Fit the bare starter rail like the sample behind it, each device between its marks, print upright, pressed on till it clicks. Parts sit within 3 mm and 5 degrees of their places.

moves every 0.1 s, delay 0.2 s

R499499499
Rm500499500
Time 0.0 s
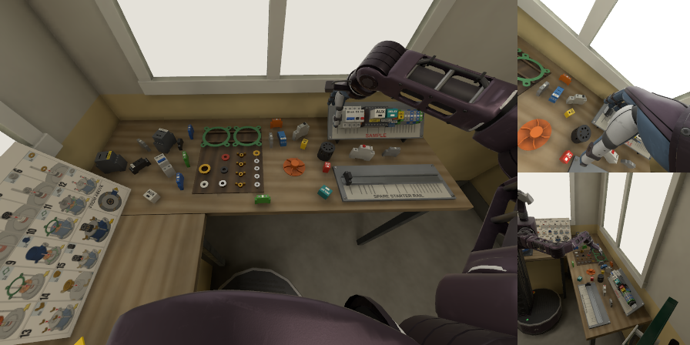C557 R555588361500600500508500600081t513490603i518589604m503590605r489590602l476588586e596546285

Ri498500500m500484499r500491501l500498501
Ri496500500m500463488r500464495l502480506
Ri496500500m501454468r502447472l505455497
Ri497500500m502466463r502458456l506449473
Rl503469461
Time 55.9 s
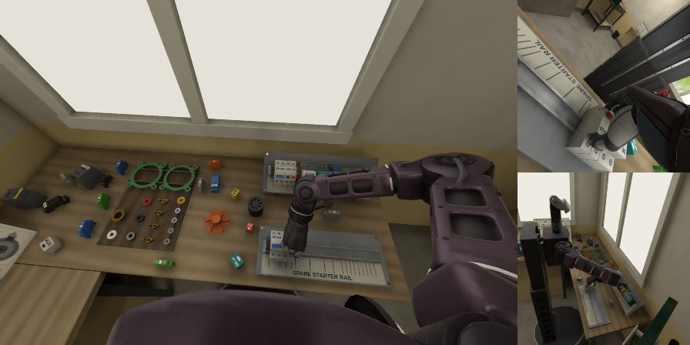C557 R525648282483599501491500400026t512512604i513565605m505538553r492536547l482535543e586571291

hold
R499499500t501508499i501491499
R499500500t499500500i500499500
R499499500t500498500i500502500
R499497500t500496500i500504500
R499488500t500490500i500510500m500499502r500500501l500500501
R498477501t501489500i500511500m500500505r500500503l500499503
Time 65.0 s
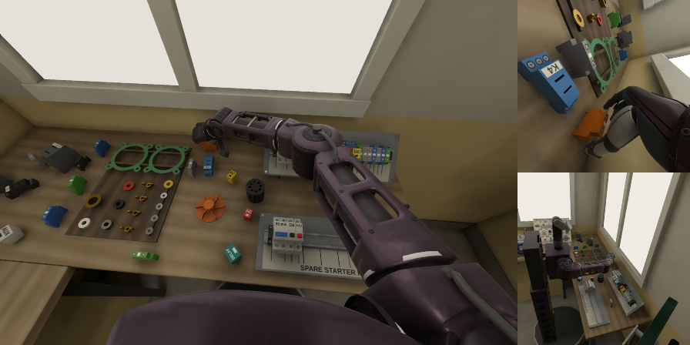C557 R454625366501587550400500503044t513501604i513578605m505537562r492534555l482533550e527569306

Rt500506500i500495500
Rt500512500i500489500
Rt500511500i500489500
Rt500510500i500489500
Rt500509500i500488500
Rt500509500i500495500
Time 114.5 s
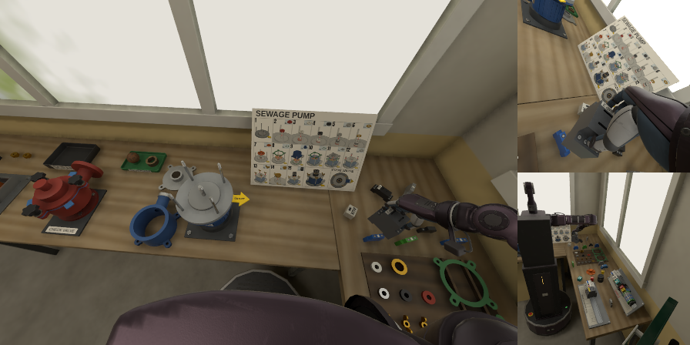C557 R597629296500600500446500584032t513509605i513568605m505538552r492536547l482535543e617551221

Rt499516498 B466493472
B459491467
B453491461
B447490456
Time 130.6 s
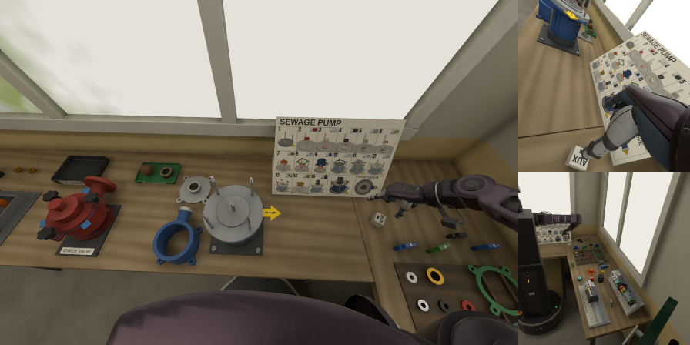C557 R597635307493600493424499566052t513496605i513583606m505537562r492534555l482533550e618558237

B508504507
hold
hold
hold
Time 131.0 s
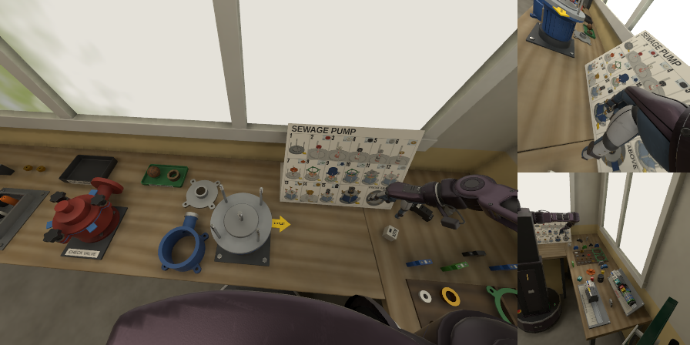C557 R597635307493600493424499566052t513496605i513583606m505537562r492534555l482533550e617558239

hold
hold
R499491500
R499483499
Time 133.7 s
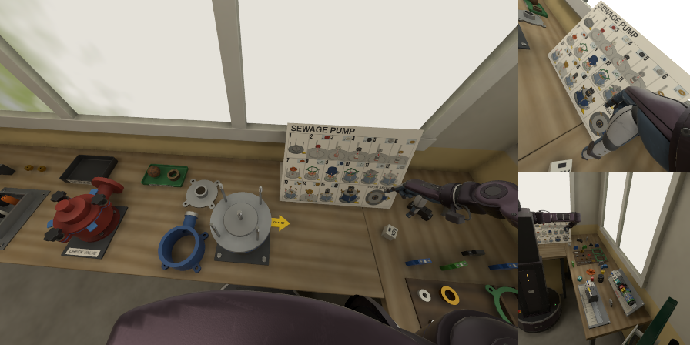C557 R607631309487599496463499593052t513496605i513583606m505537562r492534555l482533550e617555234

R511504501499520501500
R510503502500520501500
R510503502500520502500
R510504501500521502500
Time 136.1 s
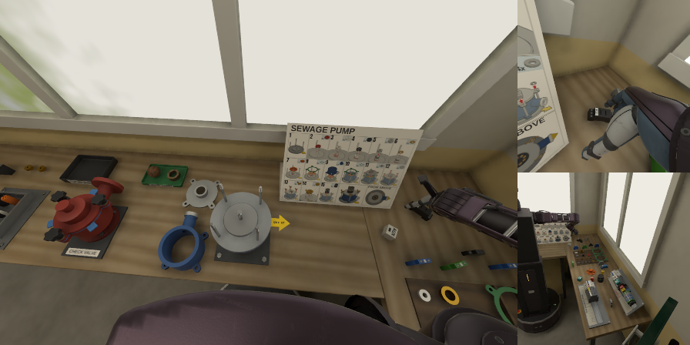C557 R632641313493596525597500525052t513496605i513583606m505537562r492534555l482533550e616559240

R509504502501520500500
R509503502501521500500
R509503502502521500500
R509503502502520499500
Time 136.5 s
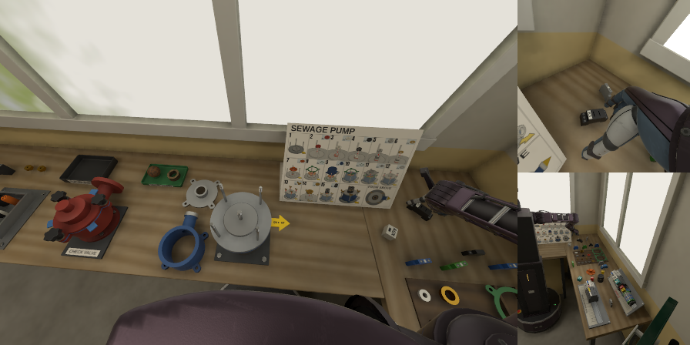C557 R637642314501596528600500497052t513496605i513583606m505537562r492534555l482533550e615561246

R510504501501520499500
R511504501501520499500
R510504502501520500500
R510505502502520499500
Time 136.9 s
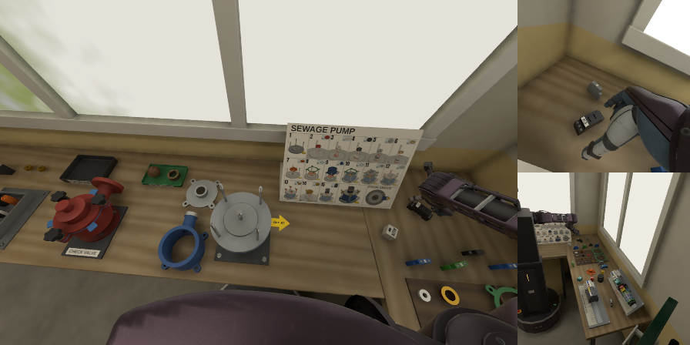C557 R641644315509595529595500469052t513496605i513583606m505537562r492534555l482533550e614565252

R510507502502521499500
R510509502501520499500
R509511502501520499500
R507513502501518499500
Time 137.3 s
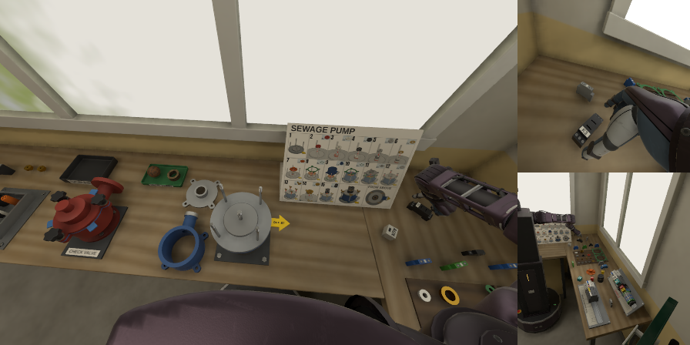C557 R646646316518595527583501444052t513496605i513583606m505537562r492534555l482533550e610569259

R505513501501515499500
R502514500500509499500
R501514500500504499500e488511514
R500511500
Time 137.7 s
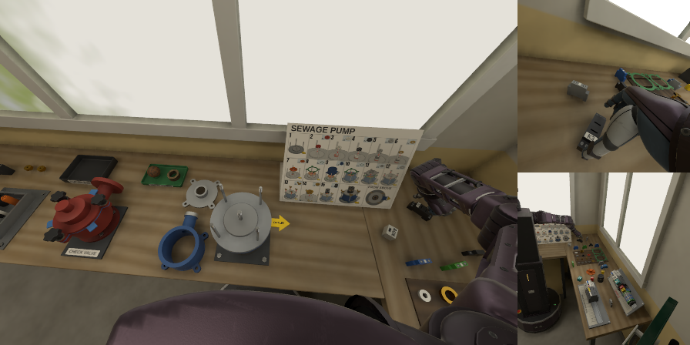C557 R649652316525594523567501426052t513496605i513583606m505537562r492534555l482533550e604575268

hold
R499501499
hold
R499499499
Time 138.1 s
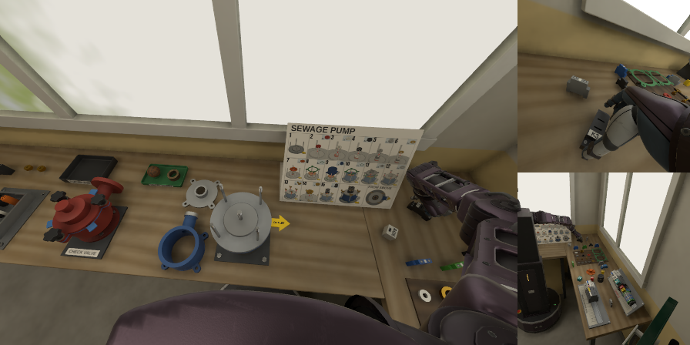C557 R650656316526594523566500425052t513496605i513583606m505537562r492534555l482533550e601578272

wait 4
R499498499
hold
hold
R499499499
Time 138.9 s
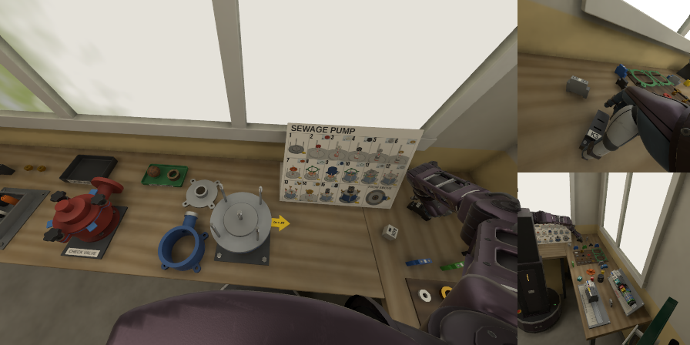C557 R650655316526594523566500425052t513496605i513583606m505537562r492534555l482533550e601578272

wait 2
R499504498
R499509498
R499510498
R500508498
R499504499
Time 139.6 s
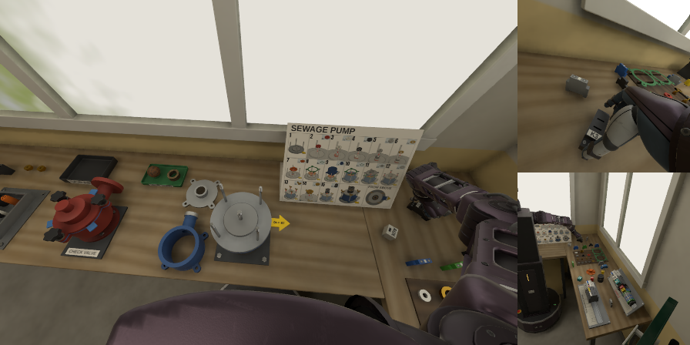C557 R650657316525594523566500425052t513496605i513583606m505537562r492534555l482533550e600579272

hold
hold
Rt500506500i500496500
Rt500512500i500490500
Rt500511500i500491500
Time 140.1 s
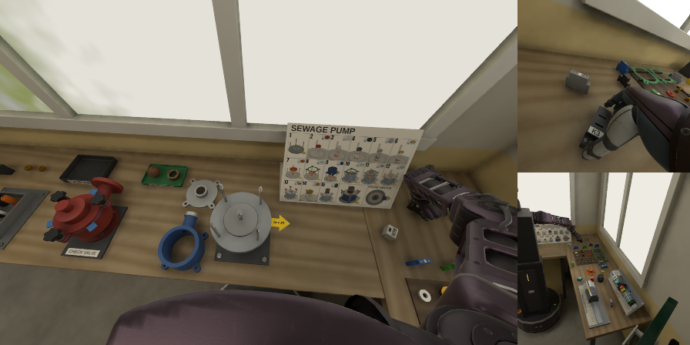C557 R650660316525594523566500425052t513496605i513583606m505537562r492534555l482533550e599581273

Rt500510500i500501500
Rt500499500i500501500
Rt500504500i500494500m500500499r500500499
Rt500509500i500487500m500500497r500500497l500500498
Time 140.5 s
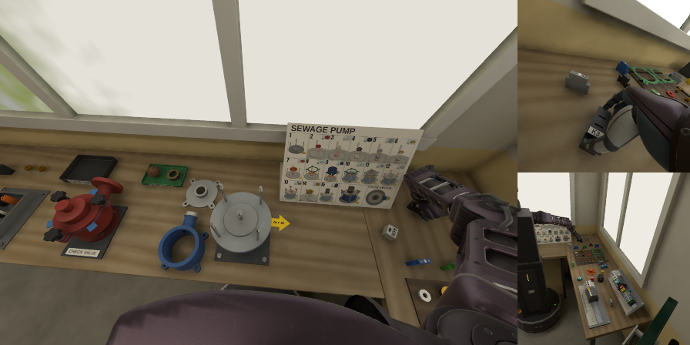C557 R650659316526594523566500425037t513506605i513576606m505537562r492534555l482533550e599581273

Rt501514499i501485500
R499497500m500500497l501500498
R499488499m500500497r500500498l501500498
R499476499r500500498
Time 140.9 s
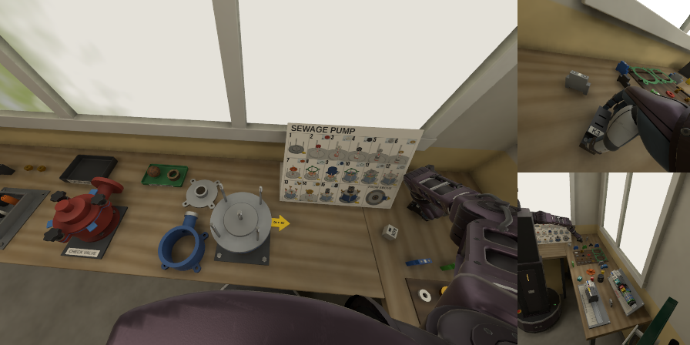C557 R650659316526594523566500425036t513507605i513575606m505537560r492533553l482533548e599581273

R496466499500498500500m500500497r500500498l500500498
R493463499500496500500
R491468499500489500500m500500498r500500498l500500498
R492478499500484500500m500500498r500500498
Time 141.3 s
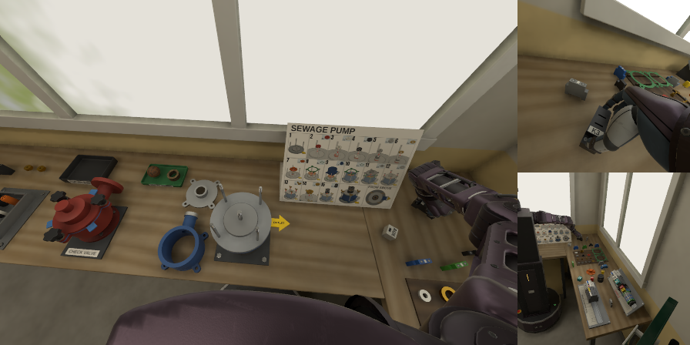C557 R649652315525594523567500425036t513507605i513575606m505537557r492533551l483533546e604575269

R492485499500480500500
R493487499500479500500
R492489499500479500500m500501499r499501499l500501499
R492489499500479500500
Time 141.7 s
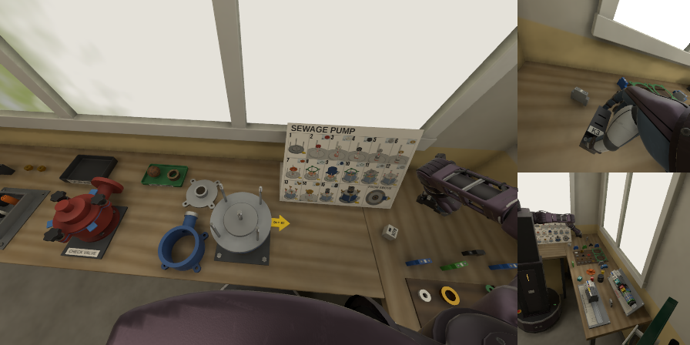C557 R646642315521594527580500440036t513507605i513575606m505537554r492533549l483533544e610567260

R492490499500480500500
R492491499500480500500
R491492499501479500500
R491492499501479500500r500501499l500501499
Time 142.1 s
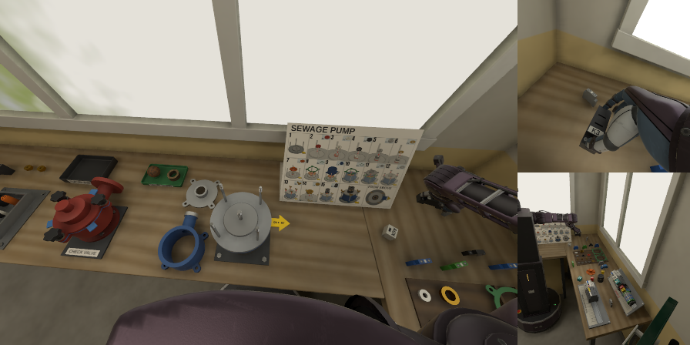C557 R643638315512594532594500465037t513507605i513575606m505538553r491534548l482534543e614563251

R491492499500479500500
R491492499500480500500
R491493500500480500500
R491493500500480501500
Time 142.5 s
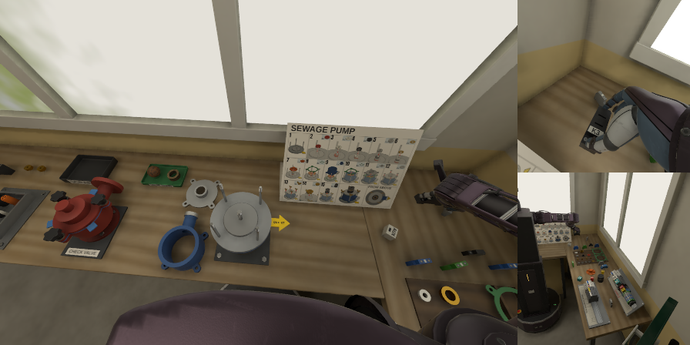C557 R640635315503594534600500493037t513507605i513575606m505538553r492535547l482535543e616560243

R490493500500479500500
R490493500500479500500
R489494500500479500500
R488494500500480500500r500501500
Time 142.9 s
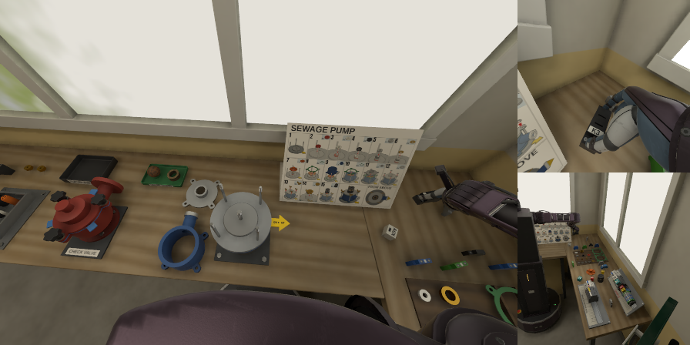C557 R636633315493594533598500521037t513507605i513575606m505538553r492535547l482535543e617557237

R487494500500480500500
R486493500501480500500
R480491500501481500500
R472489500500485500500
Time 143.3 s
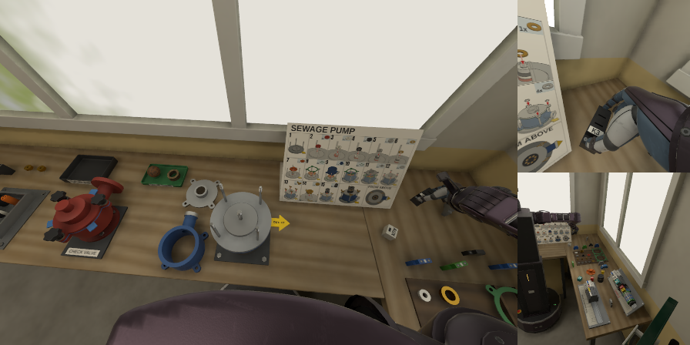C557 R632630315484594530588500548037t513507605i513575606m505538553r492535547l482535543e617555233

R462486499500491500500
R456484499
R461485499
R470489499
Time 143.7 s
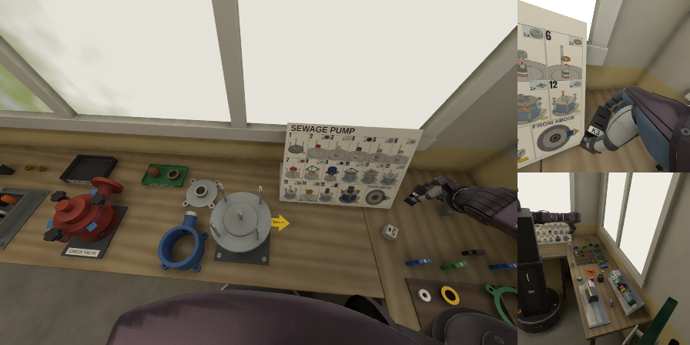C557 R621626315478594526576500565037t513507605i513575606m505538553r492536547l482535543e617553229

R483494500
hold
hold
hold
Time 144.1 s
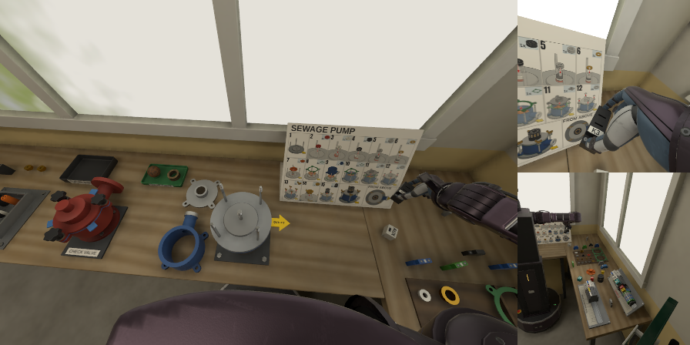C557 R609622315478594526576499565037t513507605i513575606m505538553r492536547l482535543e617553228

hold
hold
R498500501
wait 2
R499500500
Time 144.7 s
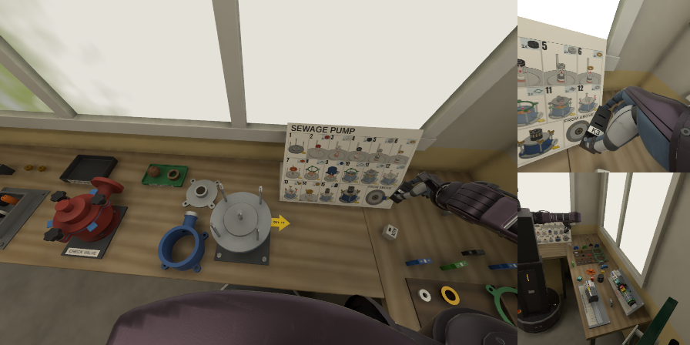C557 R609622315478594526576500565037t513507605i513575606m505538553r492536547l482535543e617553229

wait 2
B500500499
B500499495
B500498488
B500497482
B501495476
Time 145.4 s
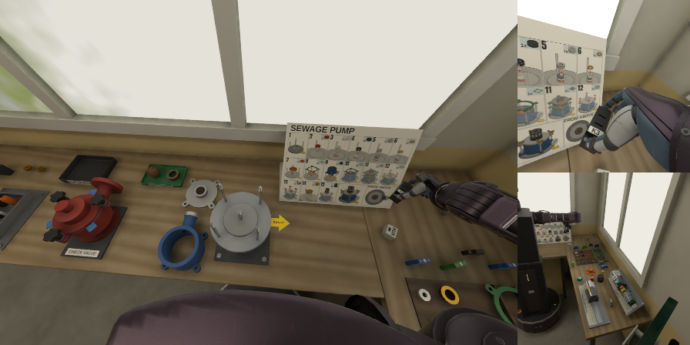C557 R609622315478594526576500565037t513507605i513575606m505538553r492536547l482535543e617553229

B501494470
B501493465
B500493459
B500492454
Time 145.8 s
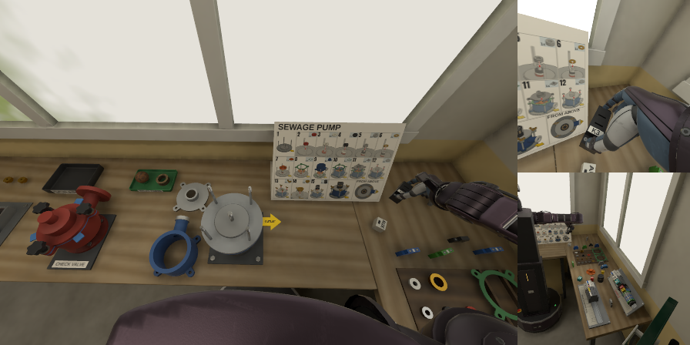C557 R609622315478594526576500565037t513507605i513575606m505538553r492536547l482535543e617553229

R499499499 B501491449
B501489444
B501488439
B501488435
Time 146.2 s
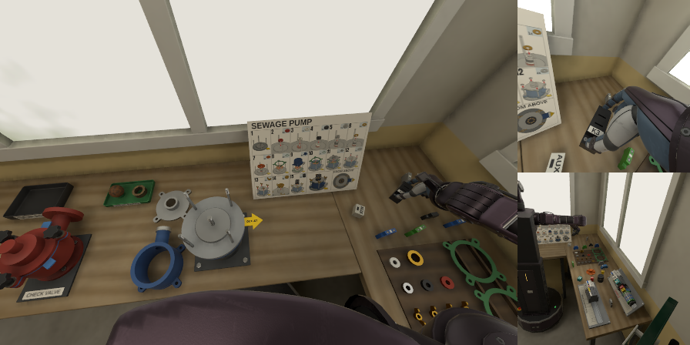C557 R609622315478594526576500565037t513507605i513575606m505538553r492536547l482535543e617553229

B501487431
B500487428
B500486424
B501485421
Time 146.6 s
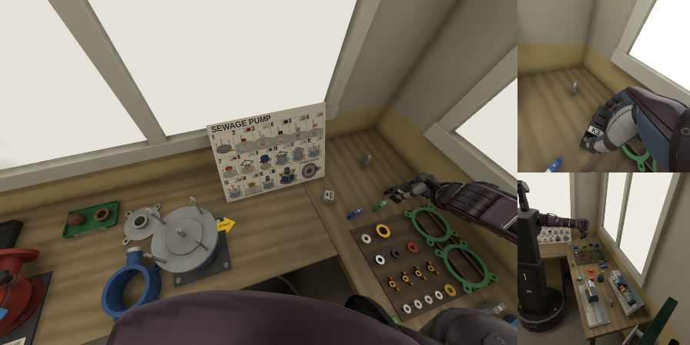C557 R609622315478594526576500565037t513507605i513575606m505538553r492536547l482535543e617553229

B501485418
B501485416
B501484415
B501484415
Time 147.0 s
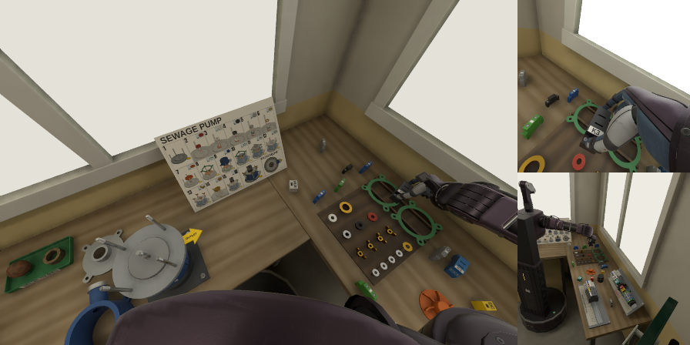C557 R609622315478594526576500565037t513507605i513575606m505538553r492536547l482535543e617553229

B500484412
B500484412
B501484414
B501484414
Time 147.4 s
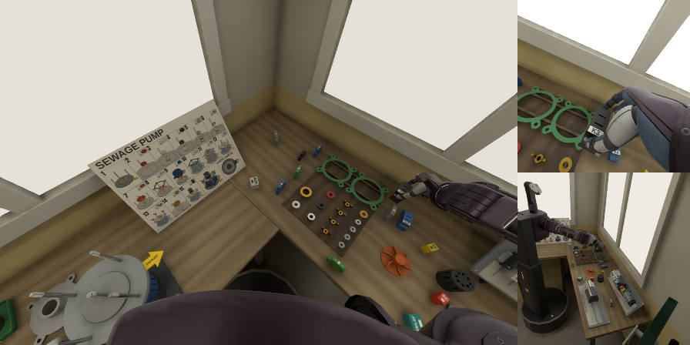C557 R609622315478594526576500565037t513507605i513575606m505538553r492536547l482535543e617553228

B501484414
B501484416
B501485418
B501485420
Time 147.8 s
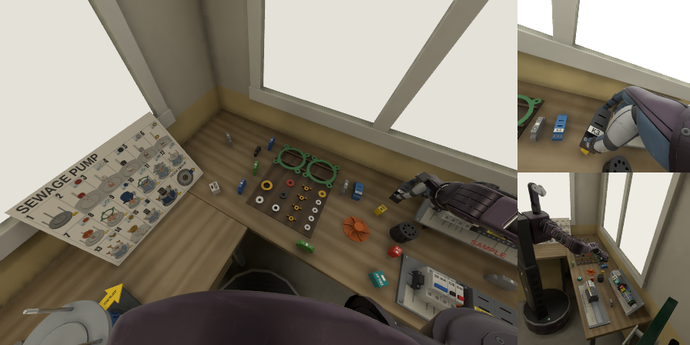C557 R609622315478594526576500565037t513507605i513575606m505538553r492536547l482535543e617553229

B500486423
B500486425
B501487429
B501487433
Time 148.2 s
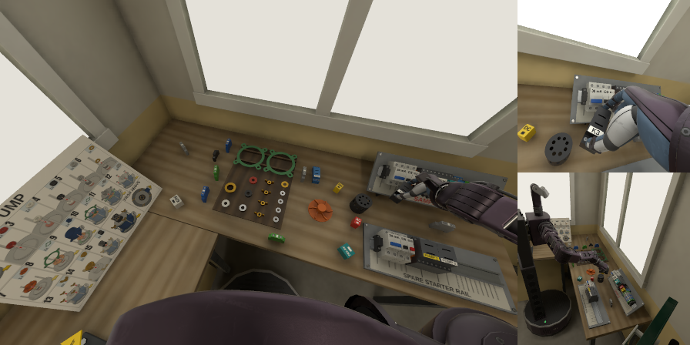C557 R609622315478594526576500565037t513507605i513575606m505538553r492536547l482535543e617553229

R498500501499500500500 B501488438
B501489442
B501491447
R499499500 B500491452
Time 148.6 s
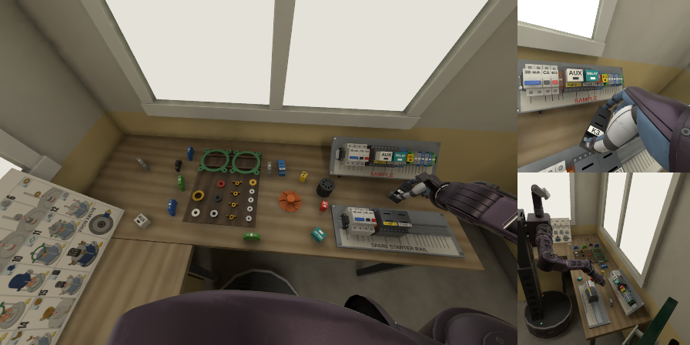C557 R609622315478594526576500565037t513507605i513575606m505538553r492536547l482535543e617553229

B500492457
B501493462
B501494467
B501495474
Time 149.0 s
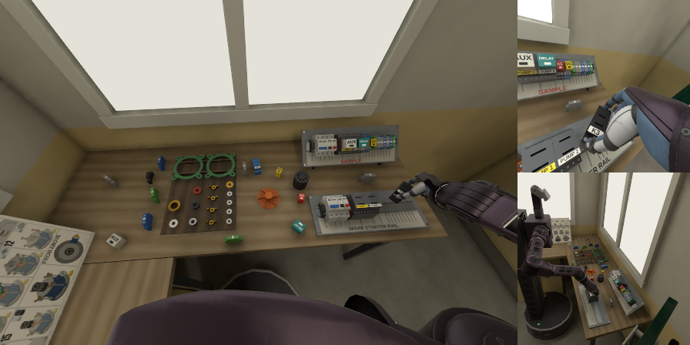C557 R609622315477594526576500565037t513507605i513575606m505538553r492536547l482535543e617553229

B500496480
B500498486
B500499492
hold
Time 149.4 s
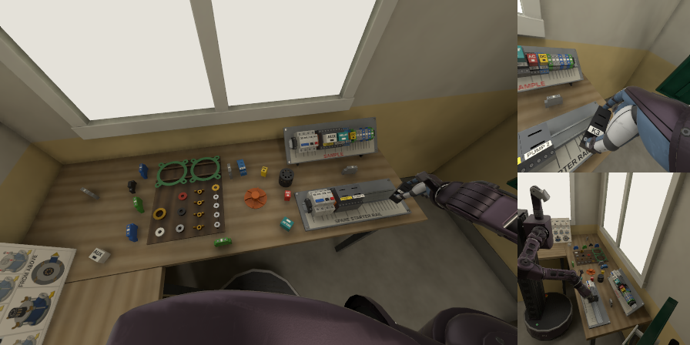C557 R609622315477594526576500565037t513507605i513575606m505538553r492536547l482535543e617553229

hold
R497505503500496500500
R494510506500492500500
R492515509500487500500
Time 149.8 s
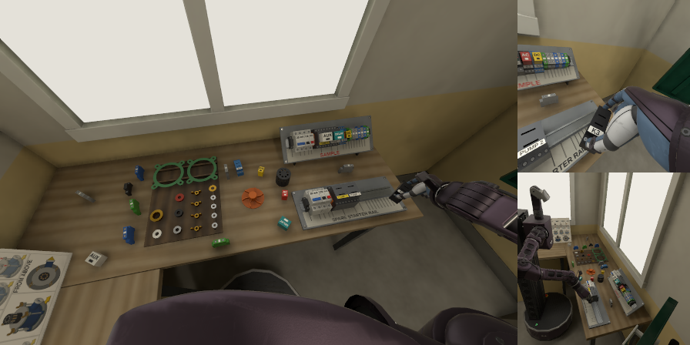C557 R609622315478594526576500565037t513507605i513575606m505538553r492536547l482535543e617553229

R490516511500484500500
R491517511500481500500
R490517510500480500500
R491516510501480500500
